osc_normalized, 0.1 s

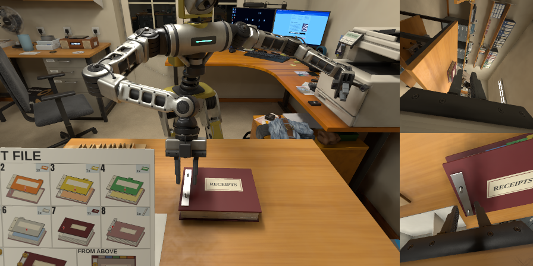R 545 -285 877, 35 -19 -92, 49 87 1, 36. L 516 417 988, 58 -80 -11, 3 -11 99, 19. Base. Camera 954 -458 1327, -74 39 -55, 46 89 1

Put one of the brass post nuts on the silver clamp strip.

[-0.052, -0.066, 0.060, 0.025, 0.005, -0.050, 0.35, 0.000, 0.000, 0.000, 0.000, 0.000, 0.000, 0.66, 0.000, 0.000, 0.000]
